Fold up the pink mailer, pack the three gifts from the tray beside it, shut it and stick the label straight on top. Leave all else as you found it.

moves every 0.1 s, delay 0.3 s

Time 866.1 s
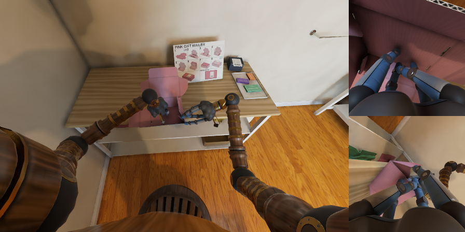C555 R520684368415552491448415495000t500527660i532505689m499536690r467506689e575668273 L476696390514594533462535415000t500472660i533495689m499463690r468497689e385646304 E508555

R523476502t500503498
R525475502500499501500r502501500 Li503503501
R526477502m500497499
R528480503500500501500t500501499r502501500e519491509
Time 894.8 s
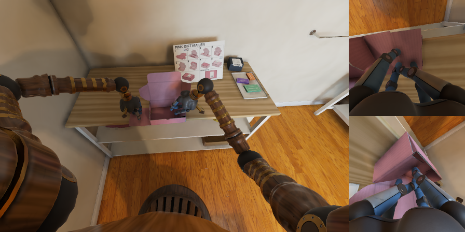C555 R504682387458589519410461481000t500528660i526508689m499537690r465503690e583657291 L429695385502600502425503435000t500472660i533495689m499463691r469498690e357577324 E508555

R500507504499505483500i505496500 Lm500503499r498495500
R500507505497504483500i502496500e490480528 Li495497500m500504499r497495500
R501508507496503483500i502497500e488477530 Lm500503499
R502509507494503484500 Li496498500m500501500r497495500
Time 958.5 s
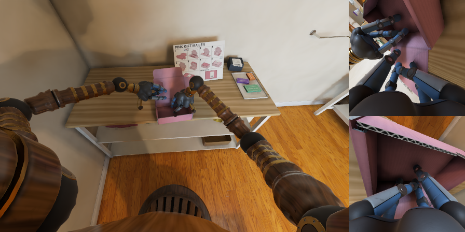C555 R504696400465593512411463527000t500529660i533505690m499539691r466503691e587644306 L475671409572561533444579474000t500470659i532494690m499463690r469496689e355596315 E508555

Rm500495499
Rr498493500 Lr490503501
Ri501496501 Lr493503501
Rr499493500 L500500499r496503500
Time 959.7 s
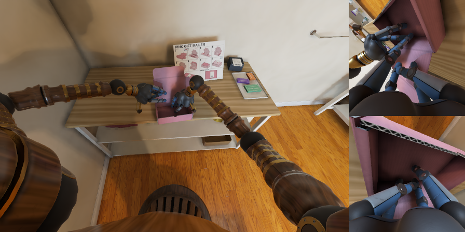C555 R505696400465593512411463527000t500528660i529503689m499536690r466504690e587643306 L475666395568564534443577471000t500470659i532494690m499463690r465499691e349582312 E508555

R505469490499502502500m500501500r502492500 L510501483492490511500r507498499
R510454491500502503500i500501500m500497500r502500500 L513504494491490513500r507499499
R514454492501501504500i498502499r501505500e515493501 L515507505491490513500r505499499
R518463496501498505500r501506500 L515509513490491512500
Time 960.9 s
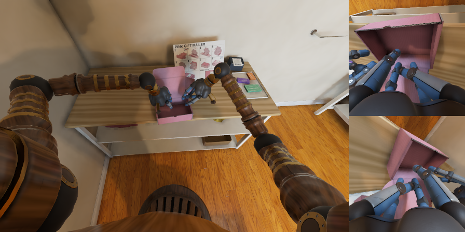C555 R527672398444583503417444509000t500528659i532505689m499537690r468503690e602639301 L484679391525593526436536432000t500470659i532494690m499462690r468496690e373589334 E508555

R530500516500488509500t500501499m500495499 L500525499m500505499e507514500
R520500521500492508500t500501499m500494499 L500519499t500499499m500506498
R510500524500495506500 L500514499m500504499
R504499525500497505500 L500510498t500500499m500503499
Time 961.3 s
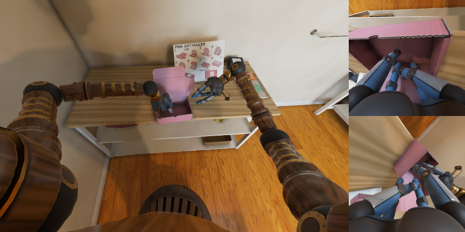C555 R543672403432573490427432492000t500530659i532505689m499539691r468503690e604630308 L485692391524593526436536432000t500471659i532494690m499462691r468496690e376597334 E508555

R501499519500499503500t500501499m500494499 L500509498i502501500m500501500
R499500513500500501500 Lr499503500
R500501511500501501500 Li502504500r499504500
R499500511t500501499m500496499 Lt500499500i500504500r499505501
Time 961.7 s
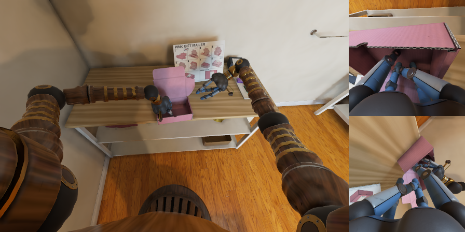C555 R547671414426565484436424487000t500529659i532505689m499538691r468503690e597617322 L485696392525593527436537432000t500471659i532492690m499464690r469494689e376599333 E508555

R499500511500500501500t500500499 Li500505500
R499500510 L501509499t500498499m500503500r499506501
R498498506500501500500t500498501m500496499e469464523 Lt500499499r497506501
R498498501500501500500t500496504e482480511 Lt500499499i499505500r500506500
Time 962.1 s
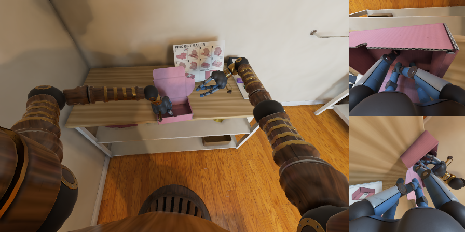C555 R547671419425564484437423487000t500529660i532505689m499537691r468503690e592612326 L485696392525593527436537432000t500472659i533492689m499463690r469494689e376599333 E508555

Rt500502498m500497499e493493504 Li498505500m500506499
Lt500499499m500504499r500507500
Rt500506494 Li498506500r499507500
Rt500503498 Lt500500499m500504499r496507501
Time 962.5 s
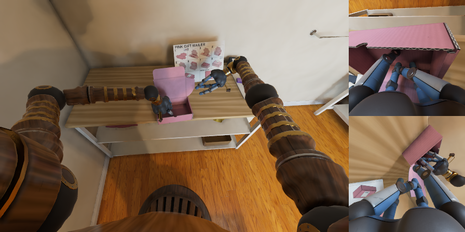C555 R547671422423562484439422488000t500526662i532505689m499535690r468503690e581598335 L485696392525593527436537432000t500471660i533493689m499462691r470495690e376599333 E508555

Rm500499500 Lm500505499r495507501
Rt500497503 Li498506500m500504499r496507500
Rt500500499 Lt500499499m500504499r495508500
R499500497500501500500t500500499m500498500e507508495
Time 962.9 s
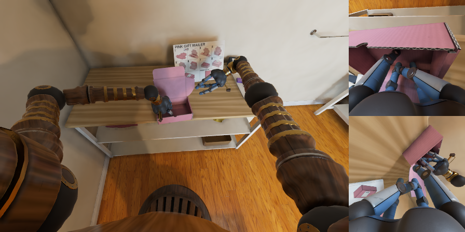C555 R547671423424563484439422488000t500528659i532505689m499536690r468503690e581598335 L485696392525593527436537432000t500472659i533494690m499463691r469495690e376599333 E508555

R498500498500504500500t500505496e521526486 Li499506500r498508500
R497499497500506500500t500505495m500497499e530537476 Lm500502499r495508501
R497498496501507501500t500505496m500495499 Lr494508502
R495499497501506502500t500501499m500496499 Li499507500m500501500
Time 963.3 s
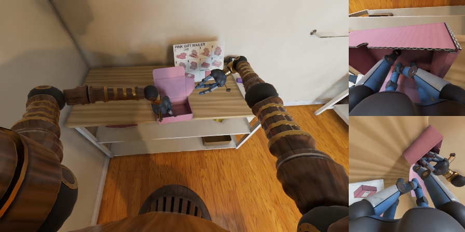C555 R546672423424563485438422489000t500527660i532505689m499537690r468503690e586604332 L485696392525593527436537432000t500472659i532494690m499464690r468496689e376599333 E508555

R493499499500507502500t500498502m500498499 Lm500501500
R488500499500508501500t500501499m500497499 Li500506500r499508501
R485500497500507501500t500500499m500499500 Li501506500m500501500r498508501
R482499496500504501500m500501500 Li501506500m500501500
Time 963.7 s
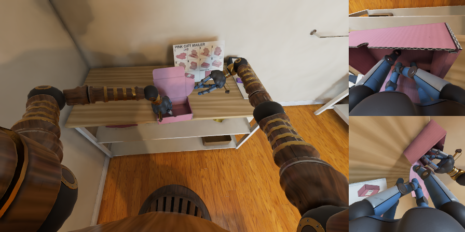C555 R544672423422563493438422494000t500529660i532505689m499537690r468503690e595617323 L485696392525593528436537432000t500472659i531495690m499463690r468496689e376600333 E508555

R483497494m500498500
R486496491t500502499 Lm500503499
R491495488501500500500 Lt500498499r496509501
R496495484502499501500 Lm500503500
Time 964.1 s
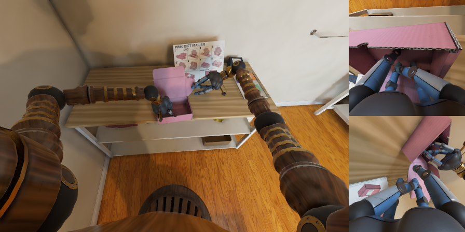C555 R537672422422562499438422500000t500528660i532505689m499537690r468503690e596625317 L485696392525593528436537432000t500472659i532495690m499463691r469496690e376600333 E508555

R501495481504498501500t500501499m500496499r499500500 Lt500497498m500502500r495509501
R502496479506498501500t500502499 Lt500499499m500502500r494509501
R502498479507498502500 Li500506500m500506499
R500500478508498502500m500498500r504501499 Lr494509501
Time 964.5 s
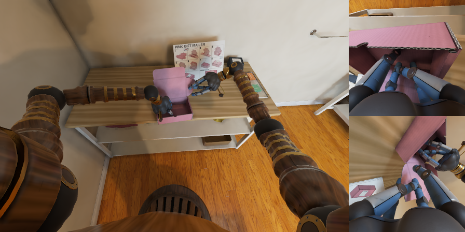C555 R534670417421562500438422498000t500529660i532505689m499537691r468503690e599630313 L485696392525593528436537433000t500471659i532495690m499463690r469496690e376600333 E508555

R498500480506498502500r507502498 Lt500499499i500506500m500505499
R494498483502497501500r509501498e503508490 Lt500499499
R490496488498498500500m500495499r510501498e501499501 Lt500500499
R486493494493499499500m500494499r510501498 Lr495509500
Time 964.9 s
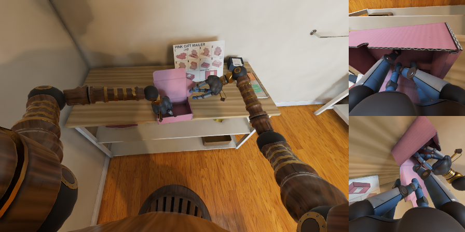C555 R535669407420560506440421487000t500529660i532505689m499538691r460503691e602642300 L485696392525593528437538433000t500471660i532495689m499463691r468496690e376600333 E508555

R483491499491500499500t500501499r511502497 Lm500504499
R482491504492501499500m500495499r512503497 Lt500499499
R481493508494502499500t500501499 Lr498509500
R480495510496503499500m500496499r507506498 Lr497509501
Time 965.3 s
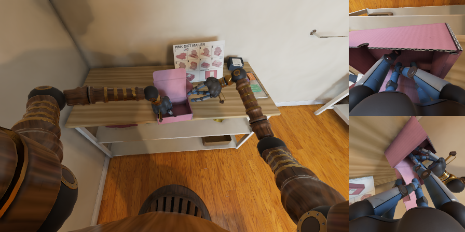C555 R530667404421561502439421491000t500529660i532505689m499537691r464501690e602640301 L485696392525593528437538433000t500472660i532495689m499464691r467496689e376600333 E508555

R480498511498503500500m500495498r503507499 Lm500502499r500509500
R480501512m500494498
R482504512500502500500t500500499m500497499r498505500 Lm500501499r498509501
R483507513500503500500t500500499m500501500r497504501
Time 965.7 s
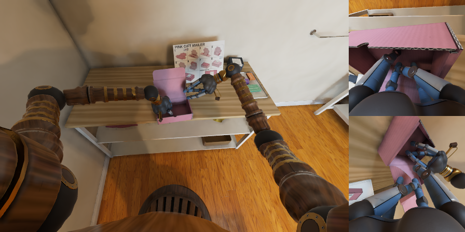C555 R522664407422562500438422500000t500528660i532505689m499537691r475501688e598637307 L485696392525593527436537433000t500472660i532495689m499464690r467497689e376600333 E508555

R485509513501503500500m500502500 Lm500506499
R487510513t500497502m500498500r494501502 Lm500507498r498509501
R489512512500502500500t500497503r493500502
R491514511t500496503m500496500r491499503 Lm500501500r497509501
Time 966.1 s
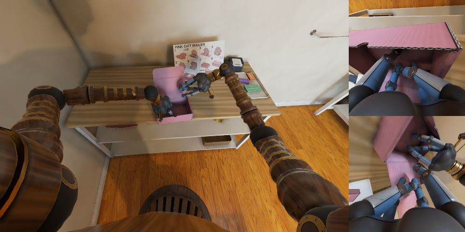C555 R515667413422562502438421502000t500528660i532505689m499536690r477506687e593635311 L485696392525593528436537433000t500472659i532495689m499464689r468496689e376600333 E508555

R492516508t500498502m500499500r490497503 Lm500503500r496509501
R493516507m500498500r490496503
R494514505t500501500m500497500r492495502 Li500506501m500501500
R497508503r492495502
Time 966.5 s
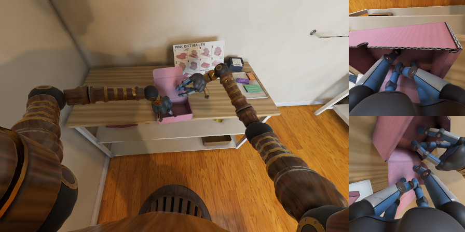C555 R511671417421562503438421503000t500525662i532505689m499535690r476508687e590634313 L485696392525593528436537433000t500472659i532495689m499467689r469496689e376600334 E508555

Rt500502499m500497499r491495502
Rt500501499m501500500r490495502 Li497506499m500501500r495509501
Rt500503498r490495502 Li494506498
Rt500504497m500497499r490495502 Li496506499
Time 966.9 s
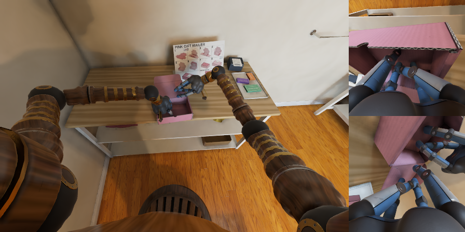C555 R509676420421562504438421503000t500524663i532505689m499535691r472506689e587633315 L485696392525593528436537433000t500472659i531495690m499464690r469496689e376600334 E508555

Rt500502498m500497499 Li501506500m500501500r495509501
Rt500503497r493495501 Li503505501
Rt500502498m500496499 Li504505501
Rt500503498r495495501 Lm500503499
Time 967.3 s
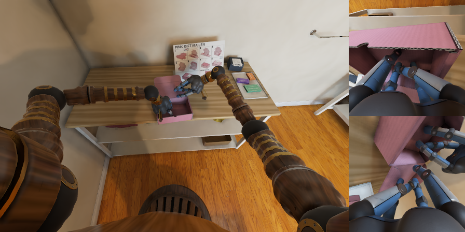C555 R509676420421562504438421503000t500526662i532505689m499536691r466505690e586633315 L485696392525593528436537433000t500472659i530495689m499463690r468496690e376600334 E508555

R502495495t500502498 Li502505500
R506484488t500504497r496495501e513503493 Li503505500
R512477482r498496500 Li505505501r494510501
R518478479500500499500t500503498r500497500 Lt500499499i504505501
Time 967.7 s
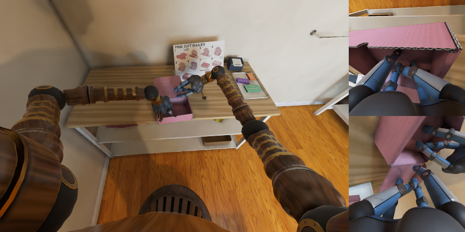C555 R509676420422562504438421503000t500527662i532505689m499535690r464503690e587634315 L485696392525593528436537433000t500472659i531495690m499464690r469496690e376600334 E508555

R524483477500500498500r500499500 L503508500497497501500t500498499m500502500
R532487475499501497500 L509504503496492502500r493510501
R538491473499501496500m500497499r501501500 L516501506496490502500t500497498r494509501
R543493472499501496500t500502498r505502499e524507478 L523500508496492502500t500499499i505500501r495506501e530503518
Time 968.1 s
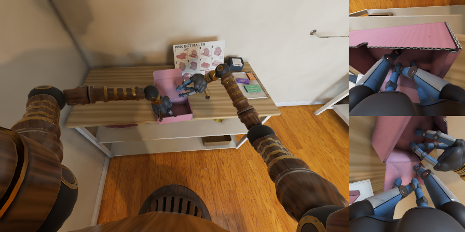C555 R515667412422563505437422503000t500528661i532505689m499535690r462500690e596638307 L485696392525593528437537432000t500472659i531495689m499464690r469496689e377600334 E508555

R546495473498502495500m500498499r505503499e524505478 L527501509497495501500t500499499i500497500r497504501e532502519
R549495476498503494500e522505479 L531502511i498495499r499501500e532504517
R549495479498506495500t500502498r502502500e520505479 L532502511499499499500i497496499r503498500e531505514
R550495484497509495500m500501501 L532502511r505495500e531506512
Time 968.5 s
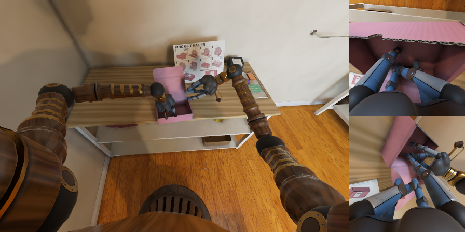C555 R532664401427568507433426505000t500527661i532505689m499535690r465501690e606643296 L492695395518595526444532423000t500471659i535500690m499463690r462507691e388600340 E508555

R551495488496512494500m500502501 L530502510r505493499e528506510
R552495491496514494500m500500501 L525502509t500499499r504493499e525506508
R552495493496515494500m500496499 L522501509m500503499r505493499e522503507
R552495494496516494500m500494499 L520500508r503494499
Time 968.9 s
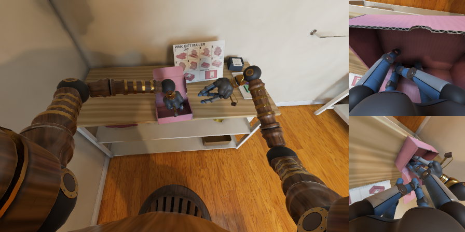C555 R553662393433573513428432516000t500528661i532505689m499537690r467504690e614646285 L505695400517595525445530422000t500471659i532495689m499463690r461506691e400601346 E508555

R551495494497516493500m500495499 L519499508r498493500
R551495493497515493500m500495499 L521499508m500502500r494497501
R551495494496515494500 L525499508m500506499r493499501
R551495494496516494500 L529499509m500505499r493501501e532500507
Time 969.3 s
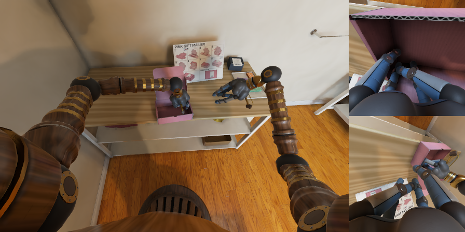C555 R576660391444580523429440537000t500528661i532505689m499537691r468504690e620646277 L514695404518595525445531422000t500471659i532495689m499464690r474498689e409601349 E508555

R550495494497516494500t500501499m500496499 L530499509501501500500m500502499e534499507
R550495494497515494500m500497499 L531498510t500500499e535500506
R550495494496515493500 L531499509500501499500e535502504
R550494495496516493500t500501499 L530499509500501499500m500506499e535500503
